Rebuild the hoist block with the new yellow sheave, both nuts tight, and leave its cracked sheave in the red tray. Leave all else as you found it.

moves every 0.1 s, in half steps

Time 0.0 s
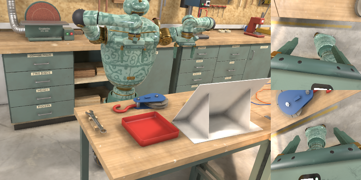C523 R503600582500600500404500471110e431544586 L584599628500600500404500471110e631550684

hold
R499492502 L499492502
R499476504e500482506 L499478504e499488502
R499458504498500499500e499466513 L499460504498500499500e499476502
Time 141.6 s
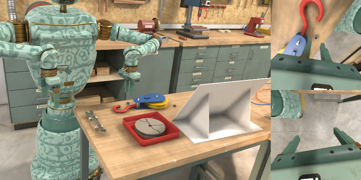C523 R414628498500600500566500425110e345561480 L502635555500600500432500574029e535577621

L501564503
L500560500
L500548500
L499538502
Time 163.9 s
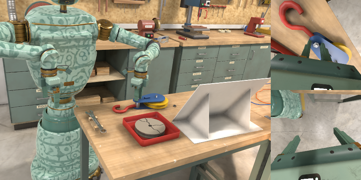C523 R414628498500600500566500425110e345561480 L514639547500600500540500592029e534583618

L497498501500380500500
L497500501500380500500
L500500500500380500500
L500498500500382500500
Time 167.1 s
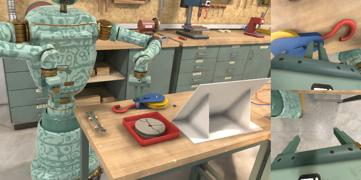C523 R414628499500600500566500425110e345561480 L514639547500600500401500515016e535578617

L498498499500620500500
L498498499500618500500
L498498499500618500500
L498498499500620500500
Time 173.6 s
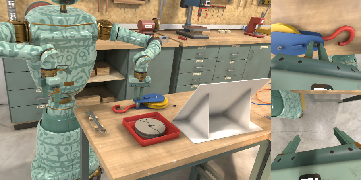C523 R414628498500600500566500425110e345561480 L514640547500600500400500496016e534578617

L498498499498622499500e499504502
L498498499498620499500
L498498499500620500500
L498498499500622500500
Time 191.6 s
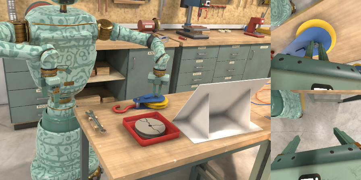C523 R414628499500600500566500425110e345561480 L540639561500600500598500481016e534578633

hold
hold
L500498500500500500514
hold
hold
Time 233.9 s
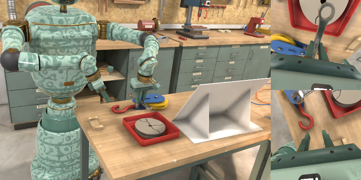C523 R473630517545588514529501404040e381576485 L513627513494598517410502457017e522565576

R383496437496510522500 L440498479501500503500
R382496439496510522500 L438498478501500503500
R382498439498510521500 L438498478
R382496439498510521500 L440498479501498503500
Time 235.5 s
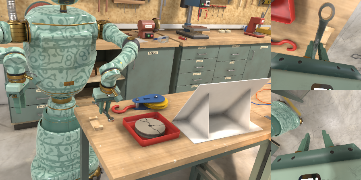C523 R391627474500600500504500400040e320561487 L473635499489597521411500455017e500570556

hold
hold
L499496502
hold
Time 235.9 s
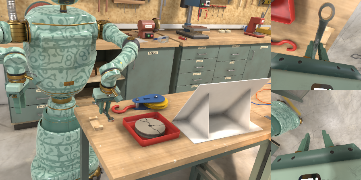C523 R391627474500600500504500400040e321561487 L473635499489597521411500455017e500570556

L497498501
hold
L499498502
hold
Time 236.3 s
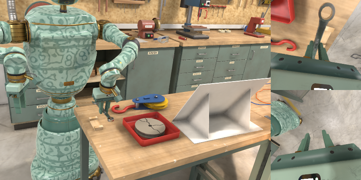C523 R391627474500600500504500400040e321561487 L473635499489597521411500455017e500570556

L491510496
L471530487500504500500
L462546481500506500500
R498500499 L466546483498506499500
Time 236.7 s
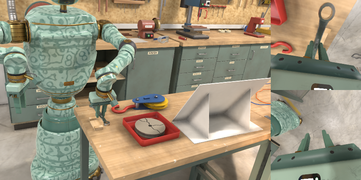C523 R391627474500600500504500400040e321561487 L468641496490597522410500457017e494574553

L478540491498504499500
L490534498
R499498502 L498524499
hold
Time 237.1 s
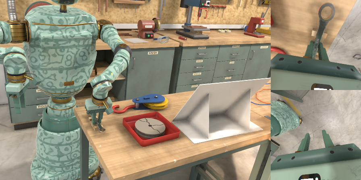C523 R391627474500600500504500400040e321561487 L466648495490597521409500458017e490579552

hold
L500500500
hold
L500502500498500499520
hold
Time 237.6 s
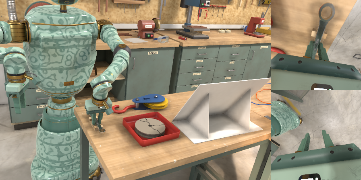C523 R391627474500600500504500400040e321561487 L466649495490597522409500459022e489579552

hold
hold
L499482502
L499456502
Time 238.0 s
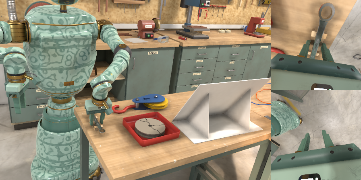C523 R391627474500600500504500400040e321561487 L466648495490597521409500459037e490578552

L500430500e515452499
L502414501
L502406501
L500402500502500501500
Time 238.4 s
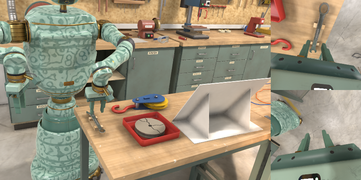C523 R391627474500600500504500400040e321561487 L466631495491597520409500459037e494567552

L499424502
L499462502
hold
hold
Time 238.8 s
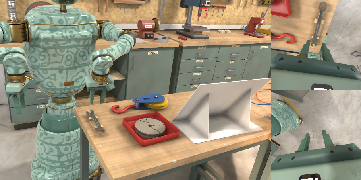C523 R391627474500600500504500400040e321561487 L466621495490597521409500459037e494562552

hold
hold
hold
hold
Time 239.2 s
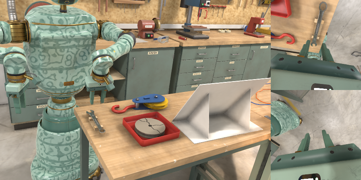C523 R391627474500600500504500400040e321561487 L466621495490597521409500459037e494562552

hold
hold
hold
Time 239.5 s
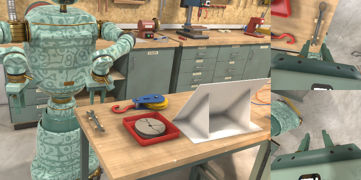C523 R391627474500600500504500400040e321561487 L466621495490597521409500459037e494562552

hold
hold
hold
hold
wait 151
done
